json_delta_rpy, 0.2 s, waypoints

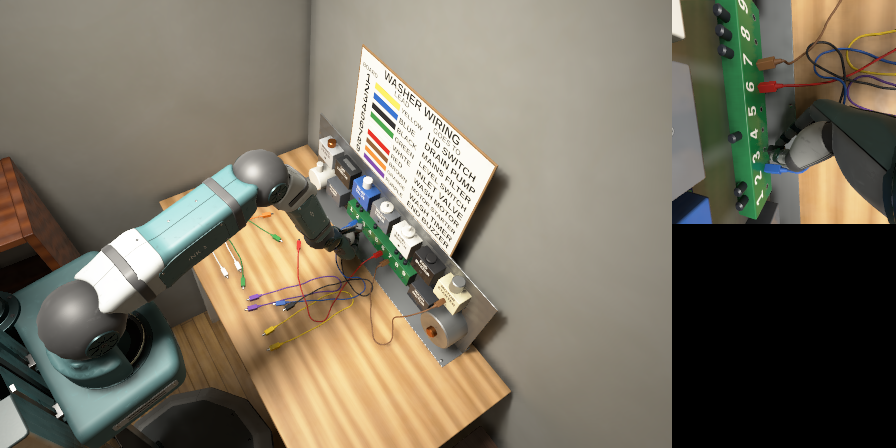R 722 44 68, 86 37 -34, -17 -44 -88, 0, tips 16 35 124, 16 56 126, 7 45 63. Base. Camera 110 -425 1134, 44 40 -80, 73 -68 7

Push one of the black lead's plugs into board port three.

{"arm": {"position": {"x": 6.5, "y": 0.8, "z": 1.6}, "rotation": {"roll": 0.1, "pitch": -0.1, "yaw": 0.1}, "thumb": {"thumb_x": 2.8, "thumb_y": 26.0, "thumb_z": -11.0}, "index": {"index_x": 5.0, "index_y": -27.2, "index_z": -13.0}, "middle": {"middle_x": -0.1, "middle_y": 0.0, "middle_z": -0.2}}}
